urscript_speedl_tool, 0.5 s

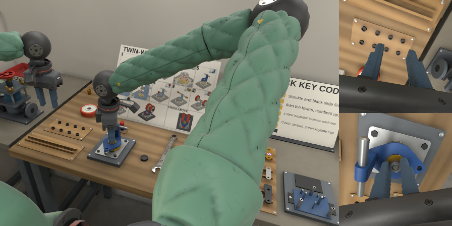R -166 605 731, 0 100 0, 16 0 -99, 16. L -395 523 805, 0 100 -1, -98 0 21, 36. Base. Camera 665, 3 56 83, 100 -6 0

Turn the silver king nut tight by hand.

speedl(in_tool([0.000, 0.000, 0.000, 0.00, 0.00, 0.04]), a=5) # right
rq_move(183) # right
speedl(in_tool([0.000, 0.000, 0.000, 0.00, 0.00, 0.00]), a=5) # left
rq_move(171) # left
set_base([0.000, 0.000, 0.000])
